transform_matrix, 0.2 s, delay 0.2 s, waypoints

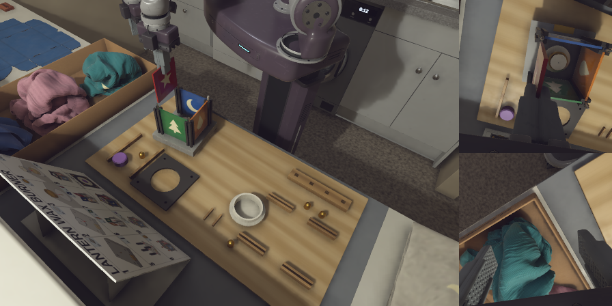R 313 -289 206, 0 0 -100, 0 100 0, 94. L 345 -39 246, 0 1 -100, -48 88 1, 3. Base. Camera 595 617 720, -39 -50 -78, -83 56 6
right matrix: -1.000 0.000 -0.002 0.313 0.000 1.000 0.000 -0.289 0.002 0.000 -1.000 0.206; gripper: 0.094
left matrix: -0.878 -0.478 -0.004 0.345 -0.478 0.878 0.009 -0.039 0.000 0.010 -1.000 0.246; gripper: 0.003
base: 0.000 0.000 0.000

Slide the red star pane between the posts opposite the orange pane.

right matrix: -1.000 0.000 -0.001 0.313 0.000 1.000 -0.001 -0.288 0.001 -0.001 -1.000 0.206
left matrix: -0.878 -0.478 -0.004 0.346 -0.478 0.878 0.008 -0.039 -0.001 0.009 -1.000 0.242; gripper: 0.000
